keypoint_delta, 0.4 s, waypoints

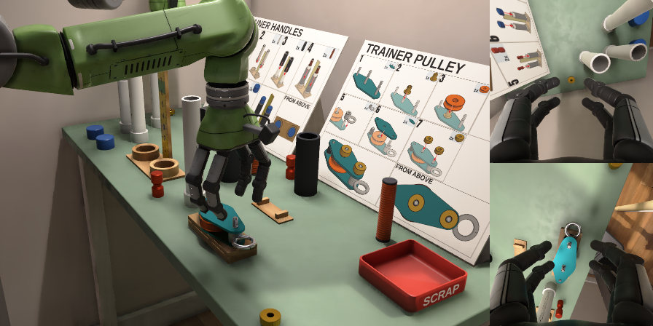R -20 360 712, 2 100 -1, -69 1 -73, 58, tips 19 -37 147, 18 37 146, -18 37 147, -18 -37 147. L -196 262 1387, 1 100 -4, -95 0 -31, 36, tips 18 26 147, 18 -26 147, -18 -26 147, -18 26 147. Base. Camera 455, 0 39 92, 100 0 0

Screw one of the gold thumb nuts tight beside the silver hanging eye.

R540511395487499515550498479t500500500i500501500m500500500r500500500 L501500500495500498503500501t500500500i500500500m500500500r500500500 B500500500
